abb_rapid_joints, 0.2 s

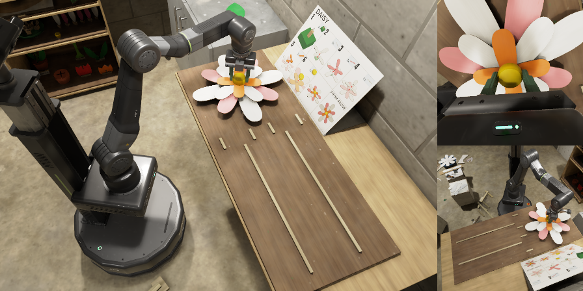R joints -47 34 57 0 88 137, 493 362 909, 1 0 -100, 100 -1 1, 52. Torso joints 225. Base. Camera 541 -619 1873, -7 56 -83, 99 14 1
MoveAbsJ [-46.5,33.9,57.2,0.0,88.4,136.9], vmax, fine, tool0;
g_MoveTo 51.6;
Set_torso [225.2];
Set_base [0.0,0.0,0.0];

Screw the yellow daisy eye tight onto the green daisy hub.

MoveAbsJ [-46.4,34.1,57.0,0.3,88.8,137.3], vmax, fine, tool0;
g_MoveTo 65.6;
Set_base [-0.2,-0.1,0.0];
